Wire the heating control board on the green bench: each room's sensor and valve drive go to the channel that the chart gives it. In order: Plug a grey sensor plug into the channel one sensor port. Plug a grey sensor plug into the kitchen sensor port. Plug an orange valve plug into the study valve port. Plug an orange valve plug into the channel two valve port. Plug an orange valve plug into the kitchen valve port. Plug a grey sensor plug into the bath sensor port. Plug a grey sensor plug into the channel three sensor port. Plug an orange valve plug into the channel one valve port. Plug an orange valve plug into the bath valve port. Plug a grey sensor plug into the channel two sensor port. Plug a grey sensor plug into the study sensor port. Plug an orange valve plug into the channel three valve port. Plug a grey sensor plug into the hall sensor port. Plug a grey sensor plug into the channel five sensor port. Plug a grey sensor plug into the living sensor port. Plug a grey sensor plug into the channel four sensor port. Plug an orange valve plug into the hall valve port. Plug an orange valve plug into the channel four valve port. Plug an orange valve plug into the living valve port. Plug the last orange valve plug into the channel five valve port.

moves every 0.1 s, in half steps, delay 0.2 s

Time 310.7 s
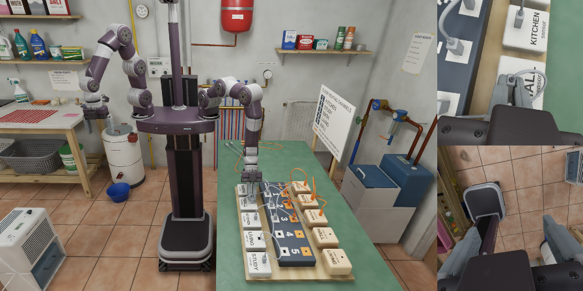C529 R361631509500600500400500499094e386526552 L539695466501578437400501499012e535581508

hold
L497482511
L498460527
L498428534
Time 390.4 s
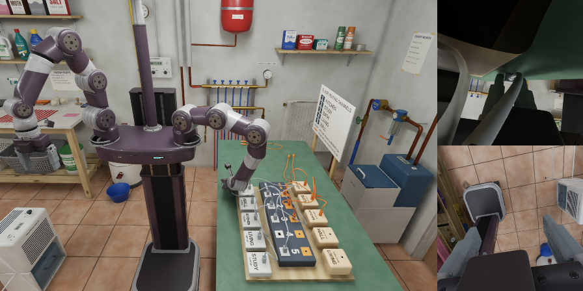C529 R338631435500600500400500500094e363526477 L511703511479558579403500474020e537603459

hold
L500478500
L503444498
L505416497498500494500
L505406497497496483500
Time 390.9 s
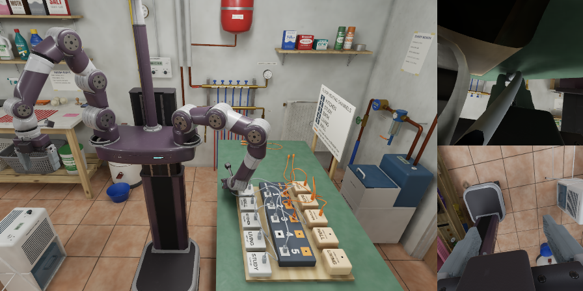C529 R338631435500600500400500500094e363526477 L511703511479557579403500474015e537602459

L507400496494492471500
L511390495492488460500
L525384487487486454500
L542388473484484451500
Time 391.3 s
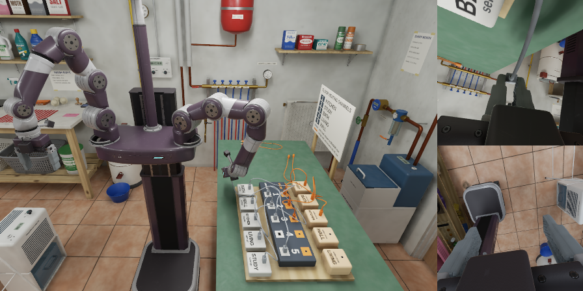C529 R338631435500600500400500500094e363526477 L513683510485563576405511472015e533579460

L568412457479482452500
L593446441477480453500
L606476424476480454500
L605492408473480453500
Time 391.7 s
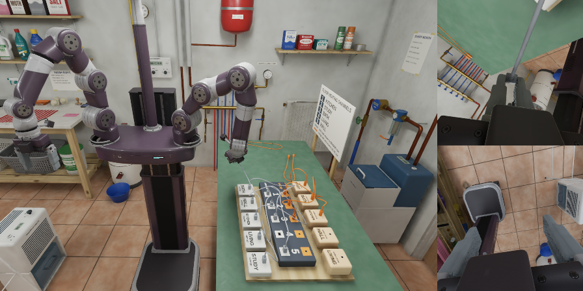C529 R338631435500600500400500500094e363526477 L522662504501575566417538459015e518549467

L591498393470478455500
L569500381468478456500
L548500370464478459500
L534500365463478460500
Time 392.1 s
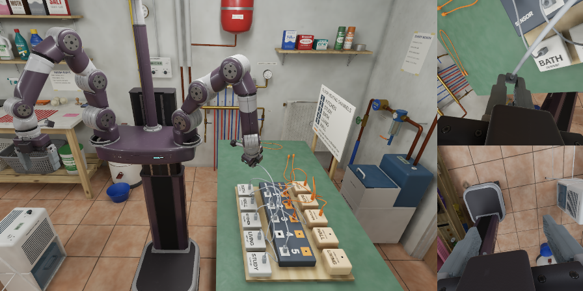C529 R338630435500600500400500500094e363526477 L543659486518583553440552439015e513545465

L527498363460478463500
L524500362458478467500
L524502362456478468500
L525506364455478469500
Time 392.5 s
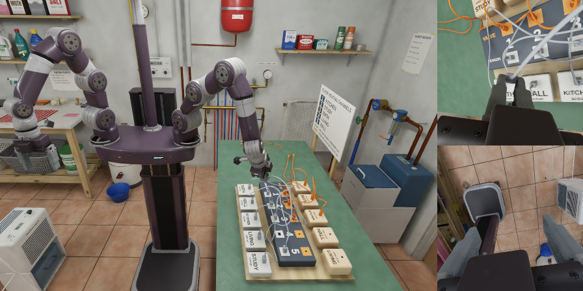C529 R338631435500600500400500500094e363526477 L550659461533586538464549421015e508546456

L523524375454478472500
L519550391455480477500
L513568419459484481500e509568459
L507574448467488485500
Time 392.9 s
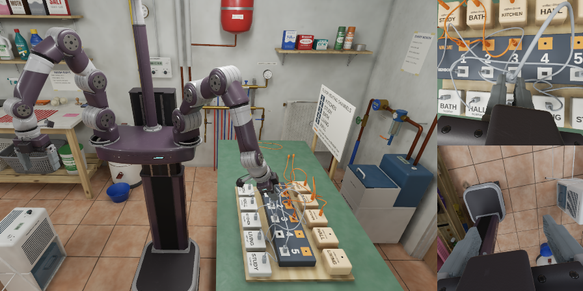C529 R338631434500600500400500500094e363526477 L556660433548586519488528405015e504552446

L504574472476494492500
L500572486488498496500
L498556494
L498528497
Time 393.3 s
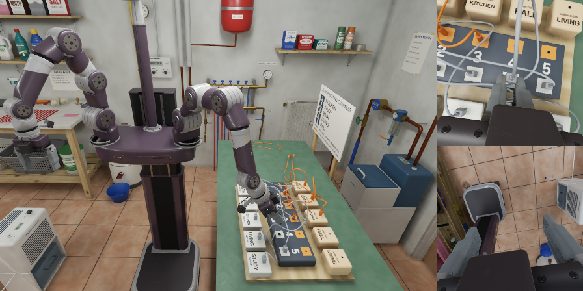C529 R338631434500600500400500500094e363526478 L558675417557582504502503400015e506567439

hold
hold
hold
hold
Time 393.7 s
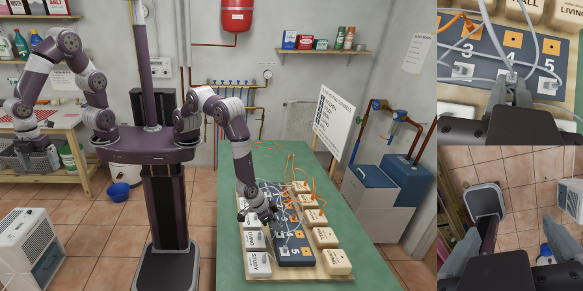C529 R338631434500600500400500500094e363526478 L558684415558582501502500400015e508574437

hold
L499498503
hold
hold
L499498503
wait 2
L508496505
L514494508
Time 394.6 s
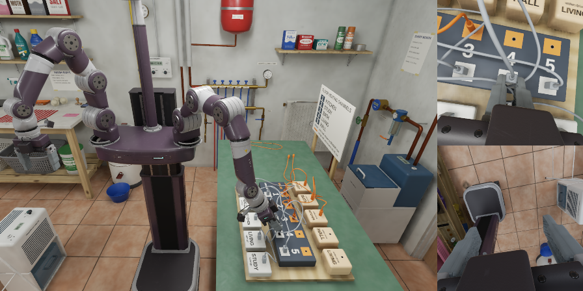C529 R338631434500600500400500500094e363526478 L558684416558582501502500400015e508574437

L520498509
L520504509501500497500
L513510506
L505516504
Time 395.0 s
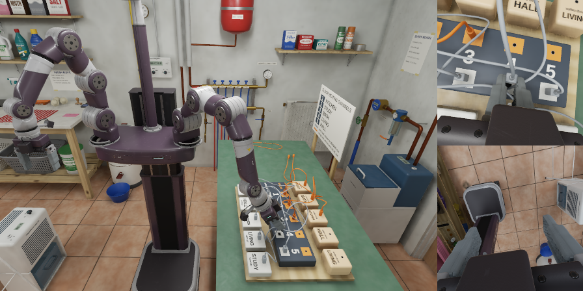C529 R338631434500600500400500500094e363526478 L561684417558582501502500400015e509574438

L501516502
L499514503
L499506503499500498500
L497500502
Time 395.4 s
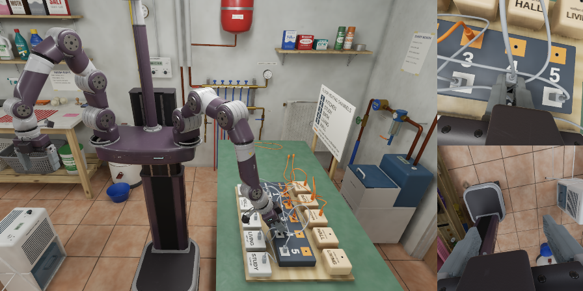C529 R338631434500600500400500500094e363526478 L563688417559581502502501400015e511577438

L489498502
L481498500
L477498498
L479498497
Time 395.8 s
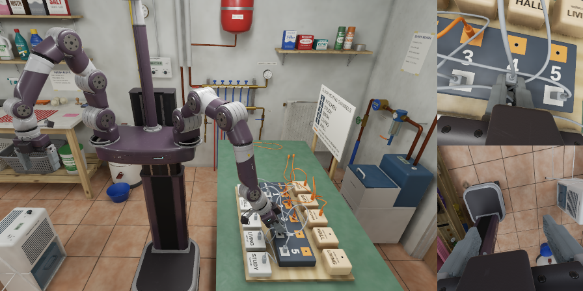C529 R338631434500600500400500500094e363526478 L562688417559580501502500400015e510578438

hold
L499500503
L505500504
hold
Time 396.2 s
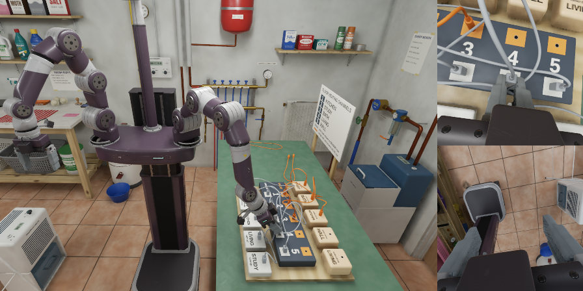C529 R338631434500600500400500500094e363526478 L559688417559581501502500400015e508578437

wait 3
L498498501
L497500502
L497504502
L498508501
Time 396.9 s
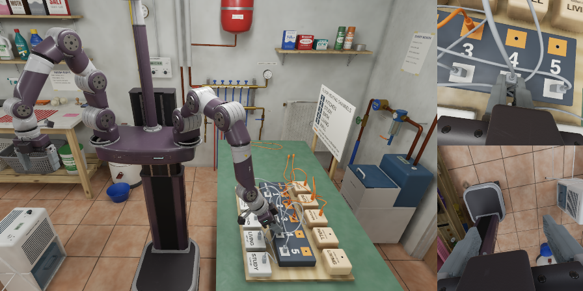C529 R338631434500600500400500500094e363526478 L560688417559581501502500400015e508578437

L499512503
L498514504
L498516504
L499514503
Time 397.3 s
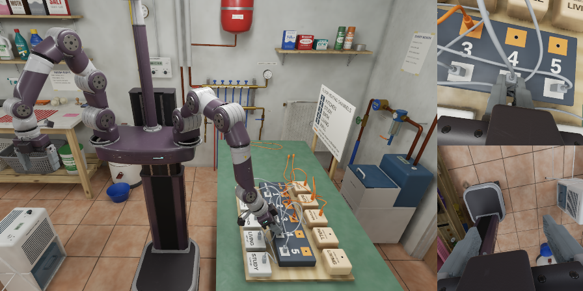C529 R338631435500600500400500500094e363526478 L559690416560580501502500400015e508579436

L499516503
L498518504
L498522504
L498518504
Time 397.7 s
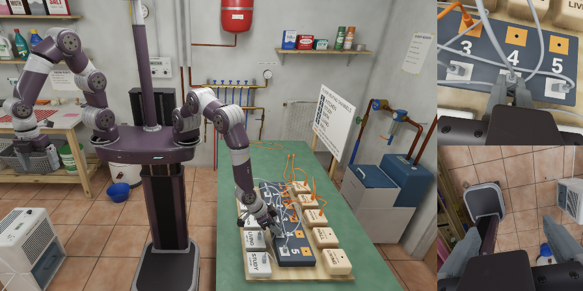C529 R338631435500600500400500500094e363526477 L559690416560580501502500400015e508581436

L498520504
hold
L502502499500500500500
L501502502500500504500
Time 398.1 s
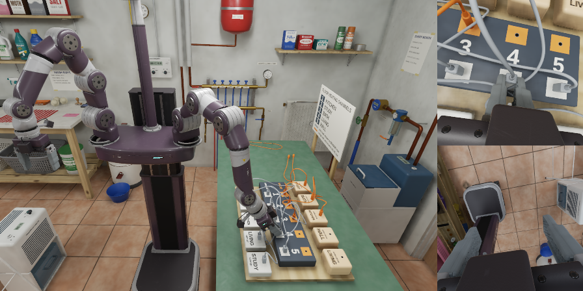C529 R338631435500600500400500500094e363526477 L559692416561579501502500400015e508582436

hold
hold
hold
L501502502500500500500
